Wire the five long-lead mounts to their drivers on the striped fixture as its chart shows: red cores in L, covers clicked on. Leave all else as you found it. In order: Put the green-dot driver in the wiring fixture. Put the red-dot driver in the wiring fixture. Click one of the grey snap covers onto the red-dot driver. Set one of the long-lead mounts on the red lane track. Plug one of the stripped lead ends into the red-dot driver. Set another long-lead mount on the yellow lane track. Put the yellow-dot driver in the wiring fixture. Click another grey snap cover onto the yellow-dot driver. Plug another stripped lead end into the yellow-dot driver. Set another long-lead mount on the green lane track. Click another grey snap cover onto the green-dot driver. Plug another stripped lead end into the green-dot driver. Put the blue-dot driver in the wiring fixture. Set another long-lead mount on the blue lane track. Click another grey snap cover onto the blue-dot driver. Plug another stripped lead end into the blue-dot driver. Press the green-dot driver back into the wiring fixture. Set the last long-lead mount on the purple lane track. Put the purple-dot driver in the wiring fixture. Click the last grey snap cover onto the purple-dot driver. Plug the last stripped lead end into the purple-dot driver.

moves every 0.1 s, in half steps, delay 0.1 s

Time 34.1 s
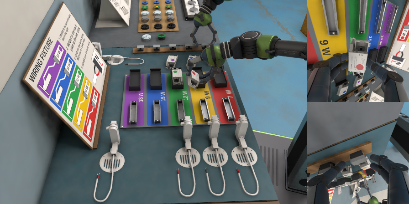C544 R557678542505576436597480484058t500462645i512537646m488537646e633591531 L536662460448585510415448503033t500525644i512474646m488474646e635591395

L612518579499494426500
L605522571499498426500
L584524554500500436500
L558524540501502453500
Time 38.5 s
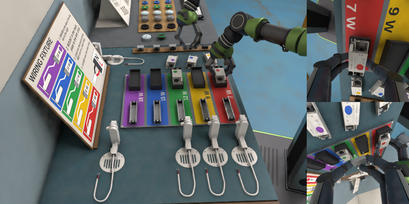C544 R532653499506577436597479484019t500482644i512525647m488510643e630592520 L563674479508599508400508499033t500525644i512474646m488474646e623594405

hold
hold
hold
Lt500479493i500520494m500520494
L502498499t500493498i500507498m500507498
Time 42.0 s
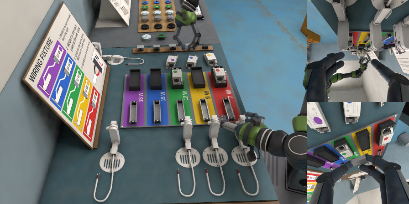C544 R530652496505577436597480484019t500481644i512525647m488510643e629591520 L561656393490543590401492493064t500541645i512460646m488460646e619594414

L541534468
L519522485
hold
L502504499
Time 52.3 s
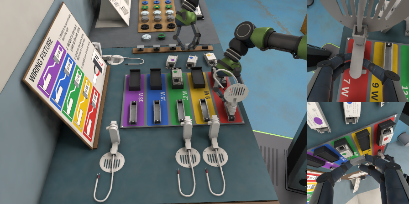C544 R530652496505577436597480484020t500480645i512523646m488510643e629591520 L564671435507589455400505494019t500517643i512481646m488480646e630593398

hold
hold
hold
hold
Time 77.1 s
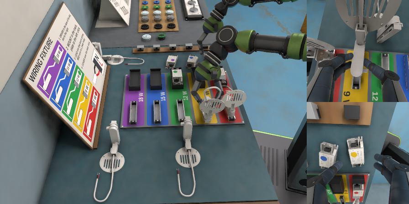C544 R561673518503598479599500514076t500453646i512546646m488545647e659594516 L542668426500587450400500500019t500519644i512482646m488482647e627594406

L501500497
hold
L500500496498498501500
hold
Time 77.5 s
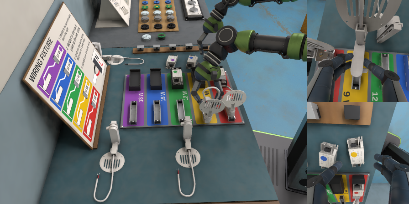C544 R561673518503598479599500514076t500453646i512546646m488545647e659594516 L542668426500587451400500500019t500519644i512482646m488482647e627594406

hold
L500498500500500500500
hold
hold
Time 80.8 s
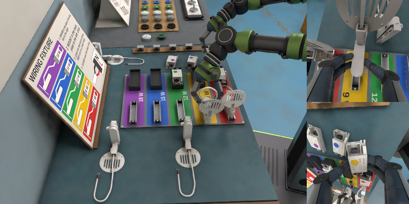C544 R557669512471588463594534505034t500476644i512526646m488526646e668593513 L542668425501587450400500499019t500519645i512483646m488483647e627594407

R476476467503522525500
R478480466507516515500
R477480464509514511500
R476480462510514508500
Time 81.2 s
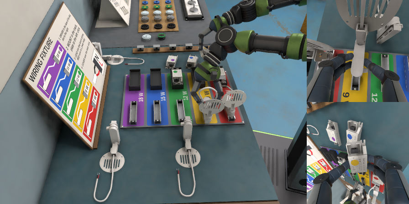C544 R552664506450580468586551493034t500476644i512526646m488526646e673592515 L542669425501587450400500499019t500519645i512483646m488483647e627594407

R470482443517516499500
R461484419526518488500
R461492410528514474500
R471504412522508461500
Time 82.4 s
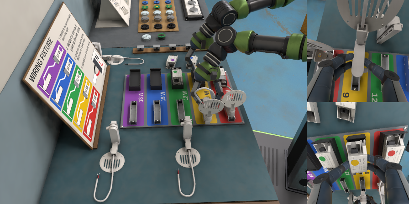C544 R541668478497598481600503500034t500476644i512526646m488526646e641594513 L542669425501587450400500499019t500520645i512483645m488483646e627594406

hold
R502500499500500500500
hold
hold
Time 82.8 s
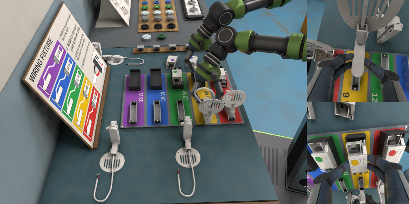C544 R541669478500598479600500501034t500476644i512526646m488526646e639593513 L542669425501587450400500499019t500520645i512483645m488483646e627594406

hold
R503498501
hold
hold
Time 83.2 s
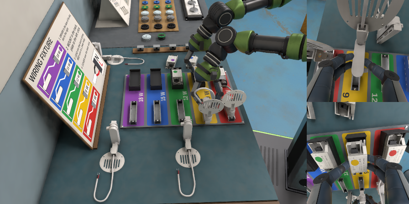C544 R541669478500598479600500501034t500476644i512526646m488526646e639593513 L542669425501587450400500499019t500520645i512483645m488483646e627594406

hold
R501500502499500498500
R501502502
R501508502500500496500
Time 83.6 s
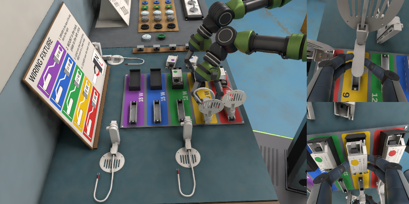C544 R541669478501598479600500501034t500476644i512526646m488526646e639593513 L542669425501587450400500499019t500520645i512483645m488483646e627594406

R502512504501498493500t500528488i500473490m500474490
R501514506
R501512506
R502512504
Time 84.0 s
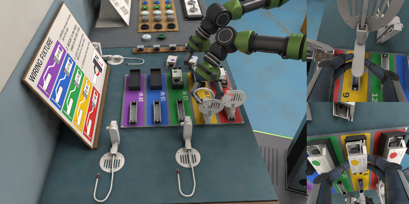C544 R541672479504598479600496502034t500476644i512526646m488526646e637593513 L542669425501587450400500499019t500520645i512483645m488483646e627594406

R503508503
R503508503
R503506501
hold
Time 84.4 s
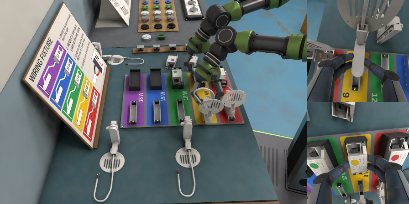C544 R541673479504598479600496502034t500476644i512526646m488526646e636593513 L542669425501587450400500499019t500520645i512483645m488483646e627594406

R503502501
hold
R503500501
hold
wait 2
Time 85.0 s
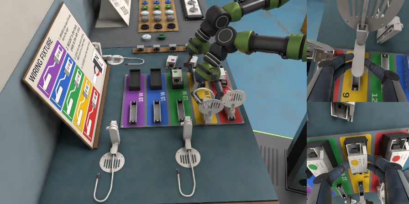C544 R541674479504598479600496502034t500476644i512526646m488526646e636593512 L542669425501587450400500499019t500520645i512483645m488483646e627594406

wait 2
Rt500515495i500486496m500486496
R503496501t500501500i500499500m500499500
Rt500499500i500501500m500501500
Rt500498500i500503500m500503500
R500494500t500497500i500504500m500504500
R500490500t500492500i500508500m500508500
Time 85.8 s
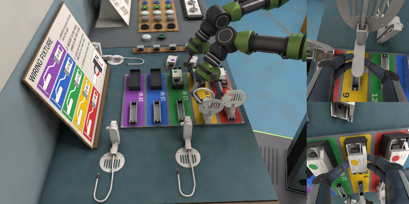C544 R541674479504598479600496502039t500472645i512528647m488528647e636593513 L542669425501587450400500499019t500520645i512483645m488483646e627594406

R501474502501502502500t500490500i500508500m500508500
R501460506503506507500
R497454519509516520500
R490454535512526536500t500498501
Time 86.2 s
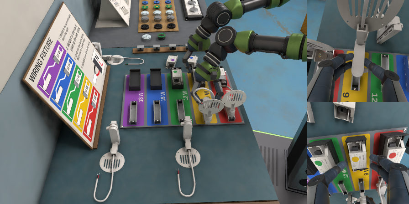C544 R541669480501598480600499500056t500463645i512536647m488536647e638593513 L542669425501587450400500499019t500520645i512483645m488483646e627594406

R482456557509532553500 L502498504498500501500
R476458572501534565500 L501498508496500500500
R477470576491526561500 L501500513495500498500
R482484572481518550500 L502502519493498499500
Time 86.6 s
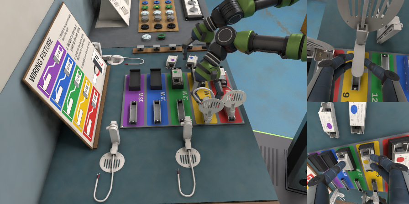C544 R536662490470594487594528482058t500462646i512537647m488537647e649594516 L542669426501586449400500499019t500520645i512483645m488483646e626594407

R485494568474510540500 L501502522490498498500
R487498568473506537500 L501502522490498498500
R489510582461502531500 L500504529488498497500
R490520599447496528500 L501506537485498496500
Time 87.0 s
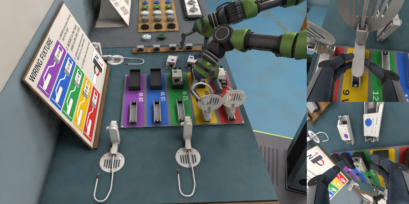C544 R532661501447581477583546470058t500462646i512537647m488537647e657594518 L542669429502583445400501498019t500520645i512483645m488483646e622594409

R494522608445490518500 L501508537483498497500
R498518602450482505500 L501510530488498497500
R504518591457476493500 L500510520490498498500
R510518581468470473500 L502514510
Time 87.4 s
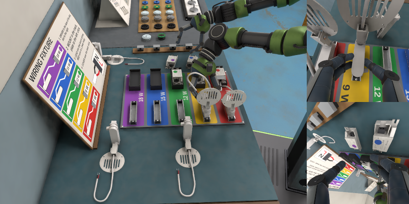C544 R531664518442565451581544462058t500462646i512537647m488537647e652594517 L542671435505578438400503496019t500520645i512483645m488483646e616594415

R515516577478466457500 L504518505
R519512575492466440500 L503522501
R519510577502466427500 L502524499
R520506572510472425500 L502524499
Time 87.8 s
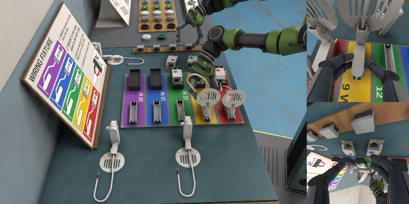C544 R533667530469569434595518475058t500462646i512537647m488537647e637593525 L542674436505577436400504496019t500520645i512483645m488483646e613594417

R515504563515480432500 L502524499
R514504544514486450500 L502518499
R506504524510492469500 L501518497
R501504508 L501512497t500470484i500522491m500522490
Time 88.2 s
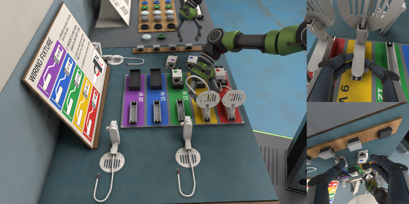C544 R537669540504578437598484486058t500462646i512537647m488537647e622588534 L542676436505577436400503496019t500520645i512483645m488483646e612594418

L501504497
L502500499
L502496499
hold
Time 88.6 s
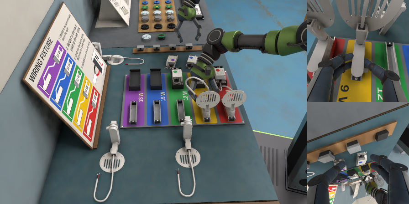C544 R537669541507578438597480487058t500462646i512537647m488537647e619586536 L542676436505577436400504496019t500519644i512483646m488483646e612594418

hold
hold
hold
hold
R502502499 Lt500480491i500516494m500516494
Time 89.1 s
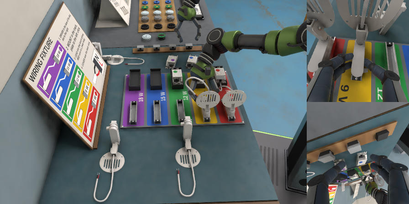C544 R537669541507578438597481487058t500462646i512537647m488537647e620587535 L542676436505577437400504496019t500519644i512483646m488483646e612594418

R502508499500502500500 L503496501t500495498i500504499m500504499
R501520502500504500500 Lt500501500i500499500m500499500
R502532504500506500500 L501496502t500502500i500498500m500498500
R502538504 L500492504t500502500i500496500m500496500
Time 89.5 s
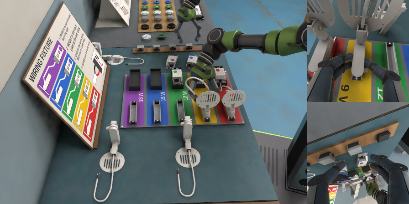C544 R537671541507578438597480486058t500462646i512537647m488537647e619586536 L542676436505577437400504496023t500522645i512481646m488481646e612594418

R501536502501504502500 L500486509t500504500i500494500m500494500
R503526501 L497470519t500507500i500492500m500492500
R502516499 L493454527496504495500t500506500
L478436523483510488500
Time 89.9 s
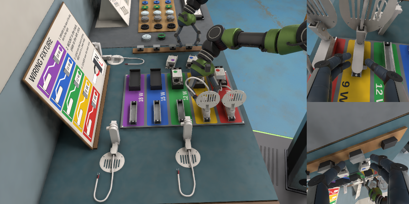C544 R537677541505578438597481484058t500462646i512537647m488537647e616584538 L541673438505577436400504496035t500527645i512475646m488475646e612594418

L466424511470520478500
L456420489457528469500
L455420472447534460500
L456426461440536455500
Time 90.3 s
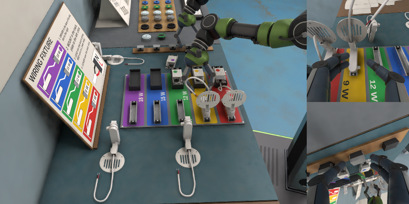C544 R537678542505579438597481483058t500462646i512537647m488537647e615584538 L535660439506564423402517506040t500529645i512472646m488472646e608593422

L459432457435536455500
L462440460438532456500
L466450465442528458500
L476464476457520469500
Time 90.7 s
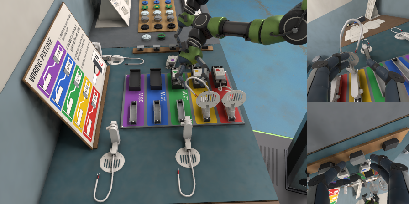C544 R537678541505579438597481483058t500462646i512537647m488537647e615584538 L528648432502531405412545514040t500529645i512472646m488472646e603592427

L484476485471512480500
hold
L498494495494502496500
L501498497
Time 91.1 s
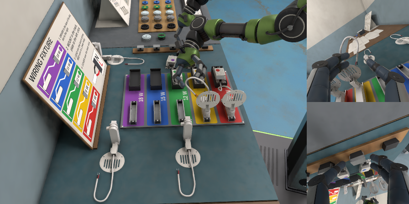C544 R537678541505579438597481483058t500462646i512537647m488537647e615584538 L525644429497515401419557511040t500529645i512472646m488472646e600591429

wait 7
R501496497
hold
hold
hold
Rt500504500i500496500m500496500 L501500493t500497500i500503500m500504500
Rt500512500i500488500m500488500 L502500484t500496500i500504500m500505500
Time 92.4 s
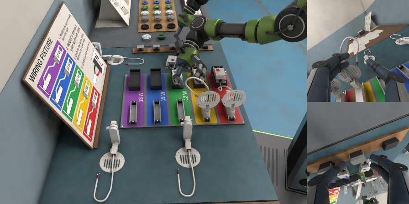C544 R537678541505579438597481483058t500462646i512537647m488537647e615584538 L525644429497515401419558511040t500529645i512472646m488472646e600591429

Rt500512500i500488500m500488500 L502502466
Rt500513500i500488500m500488500 L503504453501500502500t500496500i500504500m500504500
Rt500513500i500487500m500488500 L503504453t500496500i500504500m500504500
Rt500502499i500498500m500499500 L502502462m500504500
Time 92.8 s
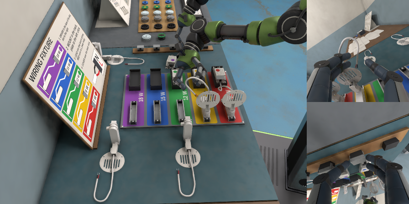C544 R537678541505579438597481483035t500474646i512526647m488526647e615584538 L525645425497515401419558511032t500525645i512476646m488477646e602592427

Rt500502498i500497498m500499499 L503502477t500496500i500504500m500504500
R502496499t500505497i500495497m500499498 L501500488i500504500m500504500
R502484499m500497498 L500500496t500497500m500504500
R500470496t500507498i500492498m500495499 Lt500497500i500504500m500504500
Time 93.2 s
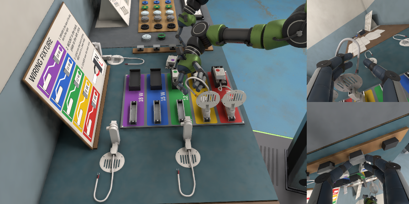C544 R537677541505579438597481483028t500478645i512524646m488521646e616584538 L525645420497515401419557511023t500521645i512480646m488481646e604593424

R499454483 Lt500497500i500504500m500504500
R494444463499500498500 Lt500497500m500504500
R492442433i500491498 Lt500497500i500504500m500504500
R486446405 Lt500497500i500504500m500505500
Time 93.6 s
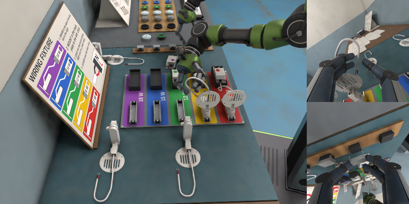C544 R536671539505579438597481483024t500480644i512524646m488517645e620587534 L525645420497515401419557511015t500517645i512485646m488486646e604593424

R483450389 Lt500497500m500505500
R483450380499500498500 Lt500497500i500504500m500505500
R484450378 Lt500497501i500504501m500505500
R486450377500500500500 Lt500497501m500505500
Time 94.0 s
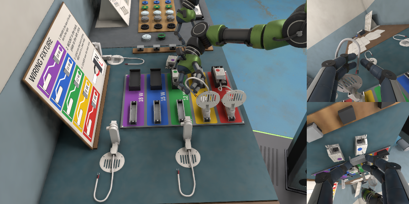C544 R533663523506579438597480483024t500480644i512524646m488516645e625590527 L525645420497515401419557511007t500514645i512488646m488491647e604593424

R488450382 Lt500496500i500504500
R492456394499500503500 Lt500500499i500506500m500501500
R495466421
R497478449 Li500506499
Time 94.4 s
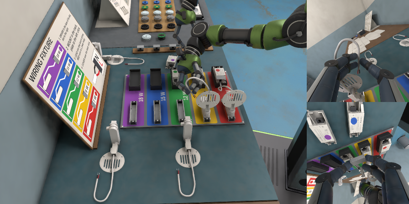C544 R531655503506579439597480483024t500480644i512524646m488516645e629591521 L525645420497515401419557511003t500512646i512492647m488494647e604593424

R499488474 Lm500502499
Lt500496499i500504498m500504498
Lt500492497i500505497m500506497
Lt500490497i500507497m500508497
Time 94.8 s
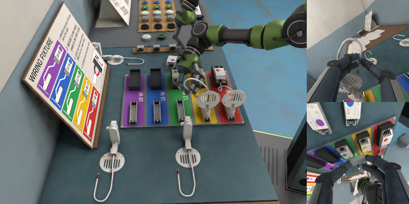C544 R530652496505579439597480483024t500480644i512524646m488516645e629591519 L525645420497515401419557511002t500514645i512495647m488494647e603593424

Lm500507497
hold
Rt500512496i500485496m500495498 L502498499t500486494i500512495m500511495
Rt500519492i500479493m500489496 L500496500t500478488i500518490m500518491
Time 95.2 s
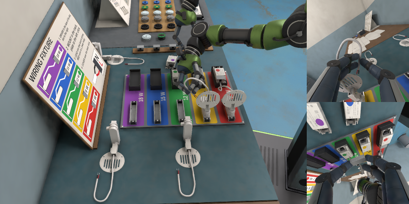C544 R530652496505579438597480483024t500480644i512524646m488516645e629591519 L525645420497515401419557511001t500513645i512495647m488495646e604593424

R503498497t500521492i500478493m500488496 L498494501t500477487i500519489m500519490
R501496493i500476492 L496490502503498503500
R503494481i500474490 L497492508513496505500i500519490
R503490463i500471489m500497499 L502500519527490512500t500479489
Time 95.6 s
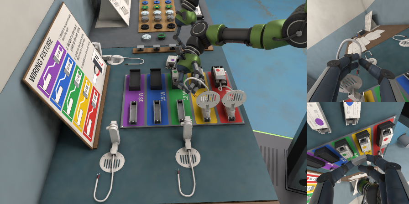C544 R530652496505579438597480483015t500484643i512526648m488506641e630591519 L525645420497516401418557511000t500511644i512495647m488495646e603593424

R504486450t500516494 L510510533543484518500
R504484441 L520520544557480525500
R503486448 L526526552567478527500
R502490462 L527528556570476528500
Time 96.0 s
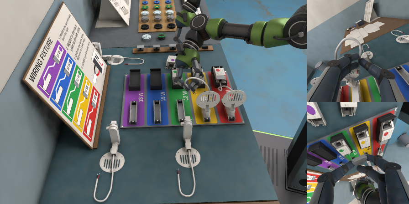C544 R530650489505579438597480483014t500484643i512527648m488503640e630592518 L526646425502536407413546516000t500511644i512495647m488495646e605593423

R503492477 L527528556571474527500
L527530556572474529500
L528532553570474530500
L531536554570476528500
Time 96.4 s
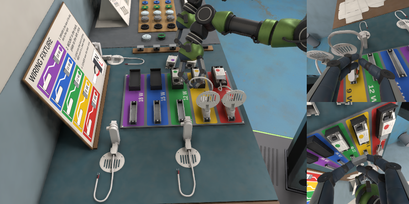C544 R531649484505579438597480483014t500484644i512527648m488503640e631592517 L530652435505571430405524518000t500511644i512495647m488495646e611594418

L531544554567476527500
L534556555567476527500
L535564552562478525500
L536568550556480523500
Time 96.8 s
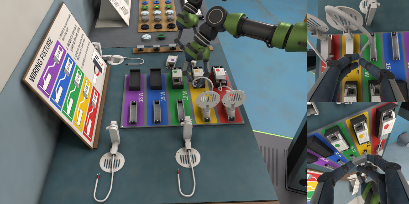C544 R531649484505579438597480484014t500484644i512527648m488503640e631592517 L535660445499593463400503509000t500511644i512495647m488495646e620594411

L530558541545484517500
L522540529532490512500
L515522518519494507500
Rt500515494i500470488 L508510507
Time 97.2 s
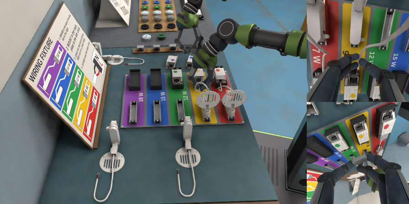C544 R531649484505579438597480483014t500484644i512527648m488503640e631592517 L539670453491599490400491498000t500511644i512495647m488495646e626594406

hold
hold
hold
hold
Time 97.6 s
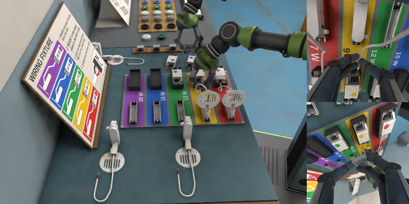C544 R531649484505579438597480483014t500484644i512526647m488503640e631592517 L540672454490599493401490497000t500511644i512495647m488495646e627594405

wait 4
R503500501
hold
hold
L502500499501502502500
L502500499502502505500
